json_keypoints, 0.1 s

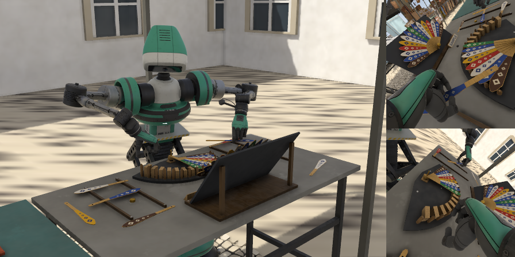R 470 -260 118, -1 1 -100, 0 100 1, 17, tips 17 24 107, 17 70 108, 6 43 74, -10 40 66, -21 39 60. L 405 210 93, -7 -11 -99, -83 56 0, 8, tips 18 -30 107, 18 -62 108, 6 -44 68, -10 -41 61, -22 -40 55. Base. Camera 2121 -895 757, -85 44 -28, 46 89 -1
{"right": {"points": [470.4, -260.7, 238.2, 469.8, -278.6, 118.1, 469.8, -241.3, 118.4], "thumb": [17.5, 24.2, 106.5], "index": [16.8, 69.9, 108.0], "middle": [6.4, 43.1, 74.3], "ring": [-9.6, 40.0, 65.9], "little": [-21.0, 39.0, 59.7]}, "left": {"points": [413.7, 222.3, 212.2, 393.3, 217.4, 93.2, 416.6, 201.8, 93.1], "thumb": [17.7, -29.7, 106.6], "index": [17.9, -61.7, 108.4], "middle": [6.4, -43.8, 68.3], "ring": [-9.6, -41.1, 60.5], "little": [-21.6, -40.2, 55.4]}, "base": [0.0, 0.0, 0.000]}

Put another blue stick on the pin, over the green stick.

{"right": {"points": [470.7, -260.7, 237.8, 470.0, -278.7, 117.7, 470.0, -241.1, 117.9], "thumb": [17.4, 24.7, 106.5], "index": [16.8, 70.0, 108.0], "middle": [6.4, 43.1, 74.5], "ring": [-9.7, 40.0, 65.7], "little": [-20.7, 39.0, 59.8]}, "left": {"points": [417.3, 198.4, 210.4, 398.1, 193.2, 91.4, 418.0, 177.4, 91.6], "thumb": [17.6, -30.9, 105.6], "index": [18.1, -58.3, 107.2], "middle": [6.4, -43.8, 68.6], "ring": [-10.1, -40.9, 60.5], "little": [-20.9, -39.5, 56.1]}, "base": [0.1, -0.1, 0.000]}
